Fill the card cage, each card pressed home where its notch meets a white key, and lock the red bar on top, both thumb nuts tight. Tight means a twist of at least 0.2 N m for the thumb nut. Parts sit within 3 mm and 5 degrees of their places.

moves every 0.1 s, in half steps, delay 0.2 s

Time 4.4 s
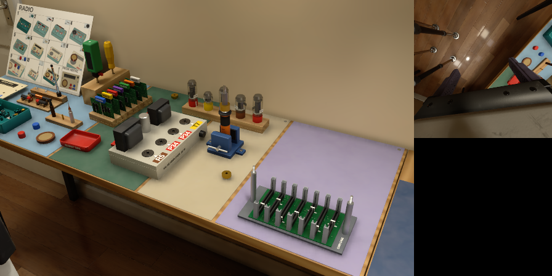C533 R353626471486599506466489594110e296573404

hold
B504499500
B515497500
B530494500
B544491500
B555488500
B561487500
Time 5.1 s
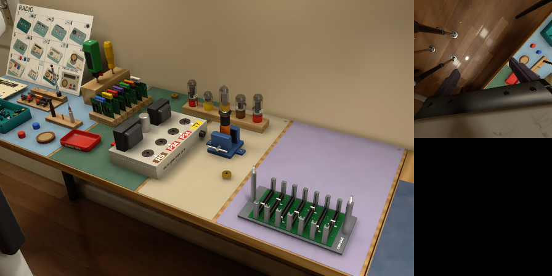C533 R357626480486599507466489594110e301573413

B563487500
B560488500
B553489500
B542491500
B528494500
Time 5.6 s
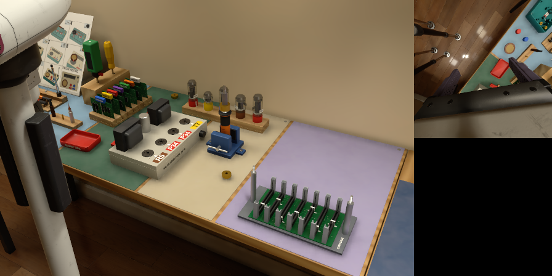C533 R371627508486599506466489594110e315573440

B513497500
hold
hold
hold
hold
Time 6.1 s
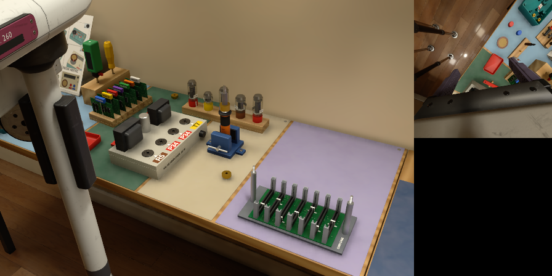C533 R375626514486599506466489594110e318573447

hold
hold
R513508525498526501500
R525514550498554501460
R530518563498570501460
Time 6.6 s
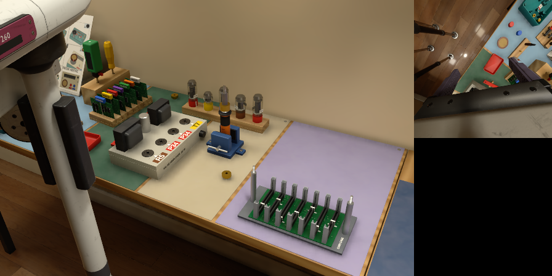C533 R375627515486599507471489595110e318573449

R526514556504570502460
R522512550508570505500
R519510544509568507500
R517510541508568509460e495534531
R517510536509568511460
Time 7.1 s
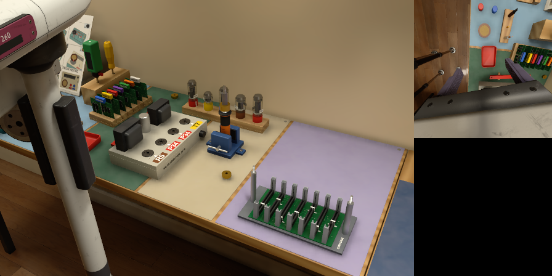C533 R382630529490598517531487594081e317581463

R517508532508568514460
R515508529505568516460
R513508530501568518460
R512508528500568519470
R512508528500568519500
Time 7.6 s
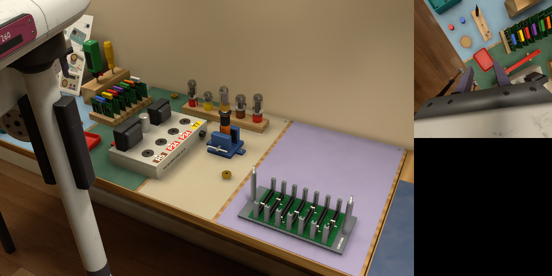C533 R386633537492596527580490559030e317586469

R513508525500568519500
R511508523498568520500
R511508523498568520500
R511508523498566520500
R511508523498566520500e506512522
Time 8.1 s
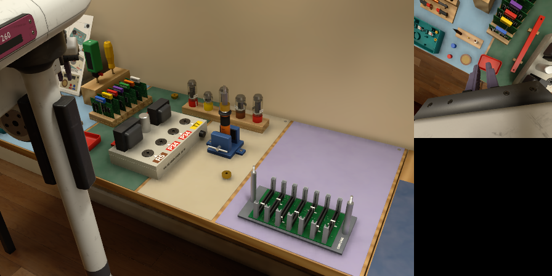C533 R389635544494595531600506504014e318588475

R511508523496568521500
R511510523496568521500
R513508525496566521500
R513508525498566520500
R511510526498568520500
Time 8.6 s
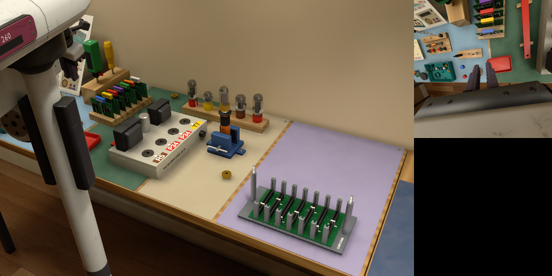C533 R392637550495595532583522448014e320590481

R513512525496568521500
R513510525494566522500
R514512527493566520500
R514514527488566519500
R516514528484566516500
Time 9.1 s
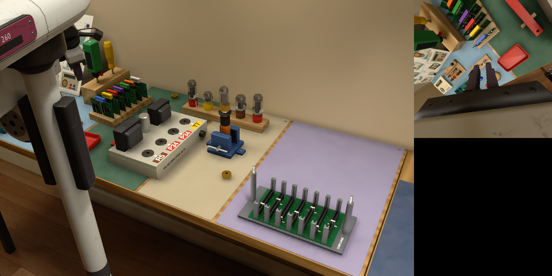C533 R396640557497595530530530409014e323590487

R516516528479566515500
R517520529475564513500
R518524531473564509500
R519528533471564506500e538526561
R517538529474562504500
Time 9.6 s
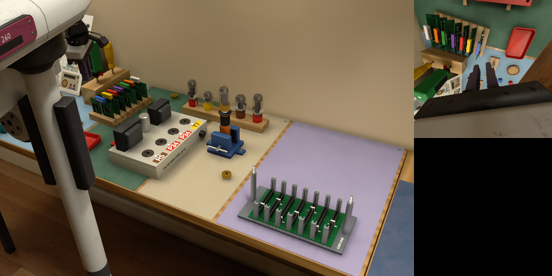C533 R400645564499599512473511404014e330591499

R514544524480554502500
R508532514489534502500
R503512505497514499500
hold
hold
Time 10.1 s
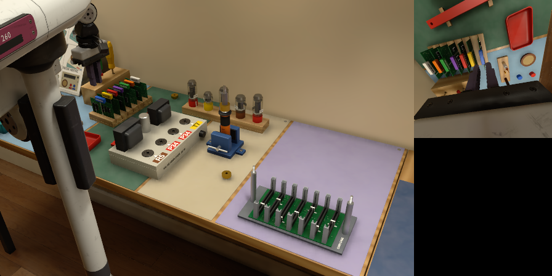C533 R403652568500600500444500417014e336597507

hold
R501530502500500500500
R502556503499500498500
R501562502
R501546502
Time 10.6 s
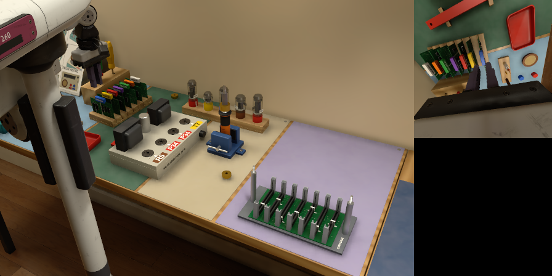C533 R403657569501600500444500417014e336600508

R502540499
R502540499
R501534502
R501524502500502500486
R501512502
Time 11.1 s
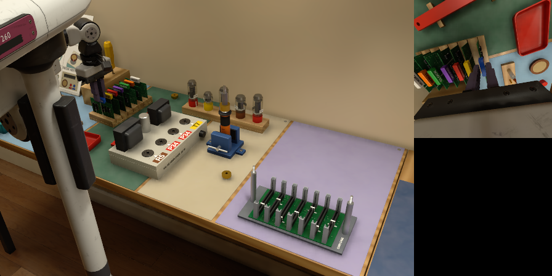C533 R404668569501600500444500417014e336605508

R501504502500500500500
hold
hold
hold
R500494500
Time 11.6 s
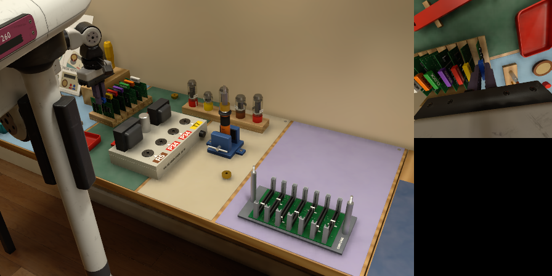C533 R404669569501600500444500417009e336606508

R500476500
R500450500
R500422500
R505402497
R521392485502496499500
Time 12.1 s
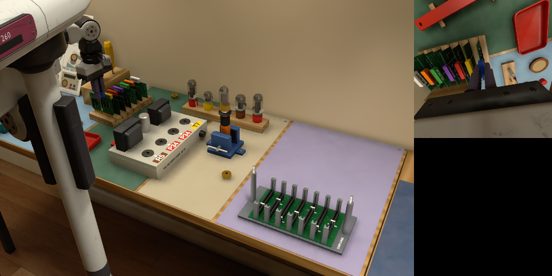C533 R404661569501600500444500417009e336601508

R543398467506490499500
R571426444515486498500
R595456428523482496500
R608478420529480490500e506482503
R613484417532478483500e513486511
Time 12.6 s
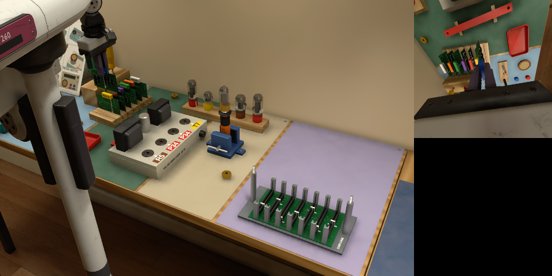C533 R416639559502600510452509413009e337588507

R615486416531474477500
R615486416525472471500
R616488413513468467500
R615488411503466466500
R615490407491464466500
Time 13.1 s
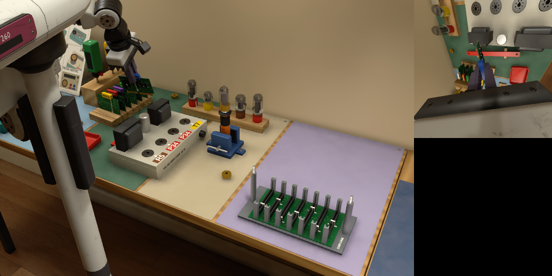C533 R445636537515593533478536410009e345584513

R615492407483462468500
R614494405477460469500
R614496405475458469500
R614496405475456469500
R614496405473456470500
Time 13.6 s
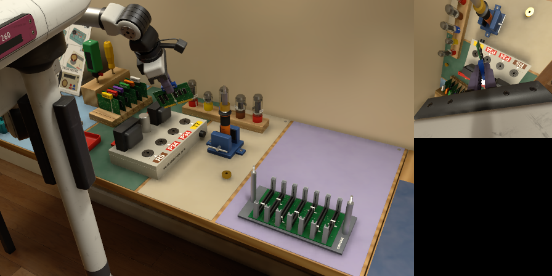C533 R475634511531591527522521405009e370580527

R614498405471458471500
R612498406469460474500
R611500404468462482500
R609502405467464492500
R606506405468466505500
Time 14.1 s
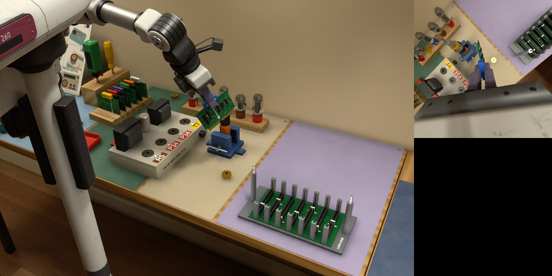C533 R500633489540590517553493416009e404578533

R604506404468468517500
R601508403474470527500e667508445
R599508404478472534500
R599510404485476534500
R598512407489478532500
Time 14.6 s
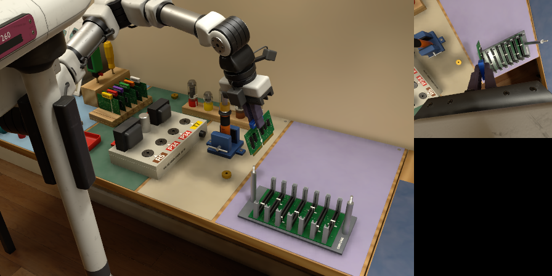C533 R526635464520598504576487437009e446579522

R590524417494482525500
R576538432497486515500
R547554461500492507500
R520558486501496502500
R503542501
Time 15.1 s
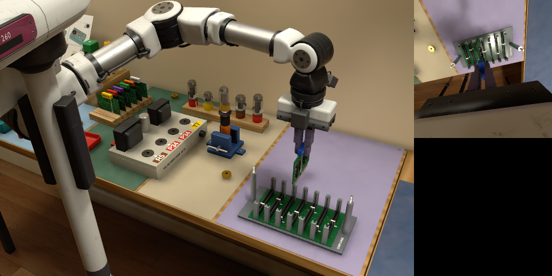C533 R546643445499600500586501449009e473584500

hold
hold
hold
R490518499497500499500
R481534495
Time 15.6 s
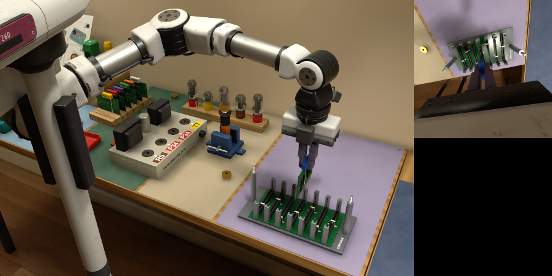C533 R546648445499600500586501449009e474587500

R482538497498500501500
R492528498
R500526500
R500530500
R500536500
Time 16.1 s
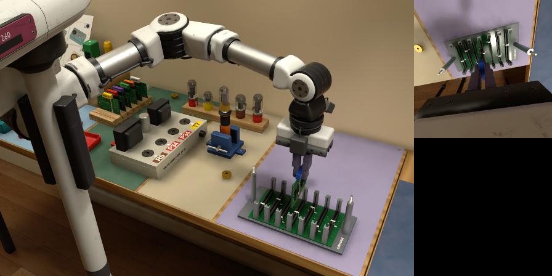C533 R543656444499600499586500449009e473590502

R500540500
R499542498
R500540500
R500536500
R500530500
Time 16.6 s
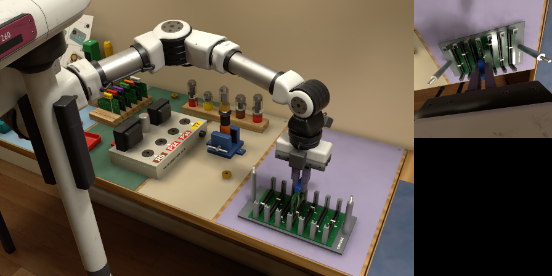C533 R543666444499600499586500449009e474595502

R499526498
R500532500
hold
R498530501
R498514501
R498500501
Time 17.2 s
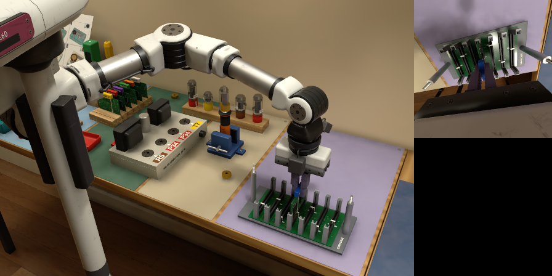C533 R543667444500600499586500450009e474596502

R500496500
hold
hold
R500496500500500500510
R500496500500500500506
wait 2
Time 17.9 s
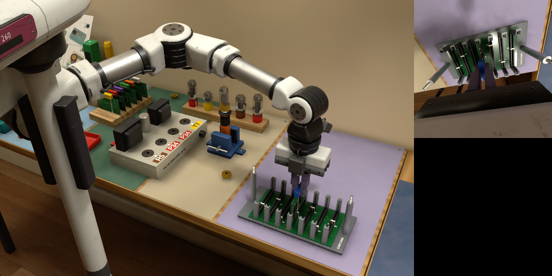C533 R543667444500600499586500449009e474596502

hold
hold
R500480500
R498442501
R481418518501504497500
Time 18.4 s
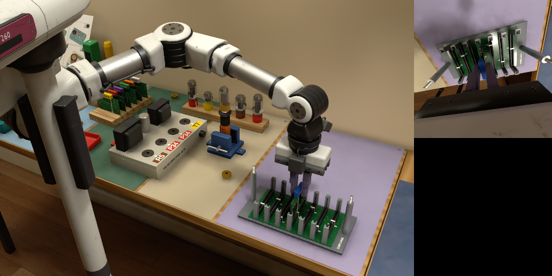C533 R543667444499600499586500450015e474595502

R447426552501512490500
R420448582502518480500e394466595
R409470598506520471500e366474604
R404484601513522467500e351482597
R404488601519526465500
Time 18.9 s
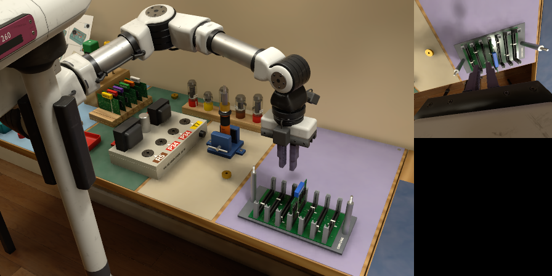C533 R532651456510600500581492442015e455585518

R402490602525528467500
R403490604529530474500
R399490604532532488500
R396492603533534501500
R395494601533536513500
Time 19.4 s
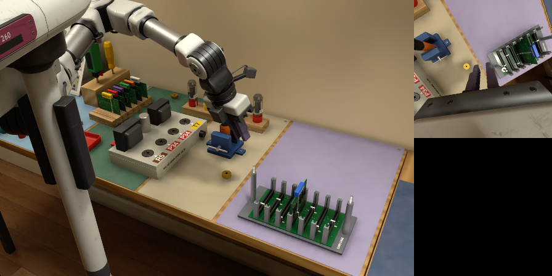C533 R506647485539591514559487420015e413581533

R393496602531538521500
R391498602528540528500e367510483
R391500602527542530500e368522478
R391502602527544530500
R391502602527544530500
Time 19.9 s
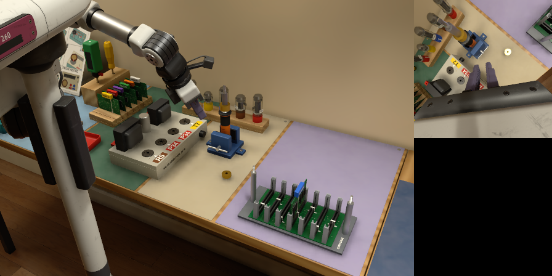C533 R482646508533591525532514406015e378580530

R391502602524542530500
R391504602523540531500
R392506601517538532500
R390506597506536534500
R389508596493532535500
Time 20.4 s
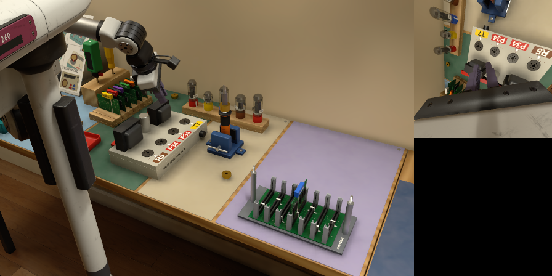C533 R453647537520591535487538409015e351577516

R390510593480530533500
R391512590471528529500e481518491
R391512587467526522500
R396514584467522515500
R405518579473518509500
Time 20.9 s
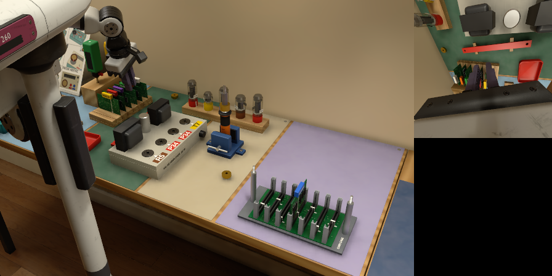C533 R426649560504599515456515412015e343579510

R425526565482516506500
R445536549490512503500
R468534528497508502500
R487520513498504501500
hold
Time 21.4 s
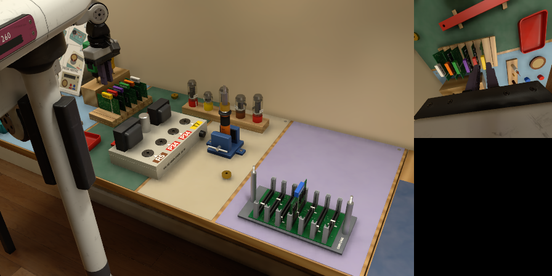C533 R409656575500600500445500416015e343587513

hold
hold
R499524498
R498548497499500498500
R500558496
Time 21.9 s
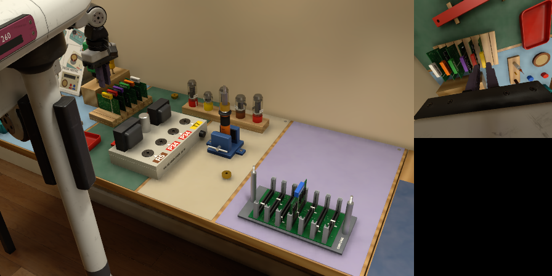C533 R408657576500600500444500417015e343588513

R499548498
R501534497
R499522498502500499485
hold
hold
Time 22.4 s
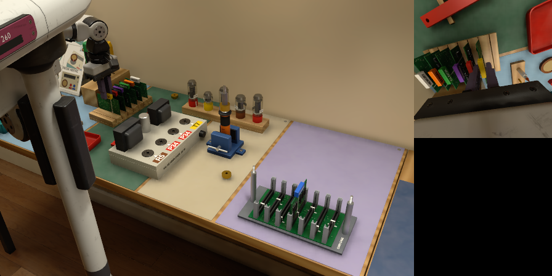C533 R408669575501600499444500417015e342593514

hold
hold
hold
R500496500
R500478500
R500454500
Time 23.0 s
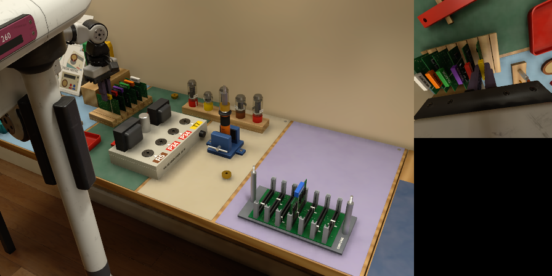C533 R408670575501600500444501417009e342594513

R500428500
R503408498
R513394487500504500500
R527390475504508500500
R553410452513512499500
